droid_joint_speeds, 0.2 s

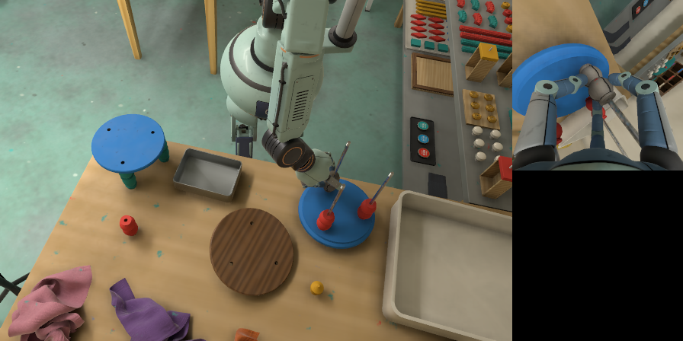R joints 10 34 125 61 44 -160, 353 88 93, -6 61 -79, -7 78 62, 37, tips 0 -25 146, 23 13 147, -23 13 147. Torso joints 291. Base. Camera 828 -226 962, -51 12 -85, 13 99 6

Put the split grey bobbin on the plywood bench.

[0.00, 0.00, 0.00, 0.00, 0.00, 0.00, 0.87, 0.000, 0.025, -0.006, -0.034, -0.016, -0.010, 0.033, -0.020, -0.009, 0.000, 0.000, 0.000, 0.00]
